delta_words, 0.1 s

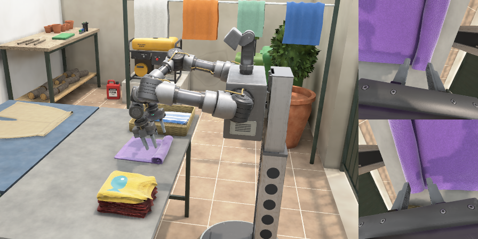R -94 842 1939, 31 94 -11, -93 33 14, 36. L -130 844 1751, 33 94 1, 93 -33 -18, 36. Base. Camera 923, 1 37 93, 100 -1 0

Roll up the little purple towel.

R right 6 up 4 near 1 tipaway 1 tipleft 7 L right 7 up 4 near 1 tipaway 1 ccw 1 tipleft 7 B500500500
